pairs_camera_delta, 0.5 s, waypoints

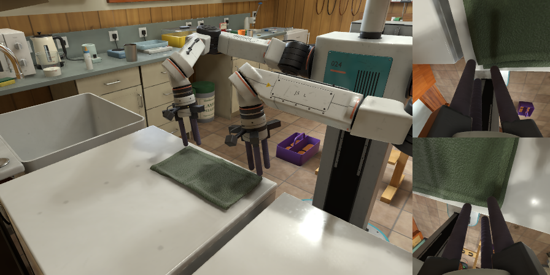R -43 12 945, 19 94 29, -96 24 -15, 37. L 152 86 798, 18 93 33, -76 -7 64, 35. Camera 488, -2 -89 -46

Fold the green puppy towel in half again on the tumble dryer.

R: position x=+29 y=-3 z=-26 rotation rx=+4.6 ry=+21.9 rz=+11.7 grip=+12 | L: position x=-63 y=-6 z=-17 rotation rx=+0.8 ry=+6.8 rz=+7.1 grip=+12
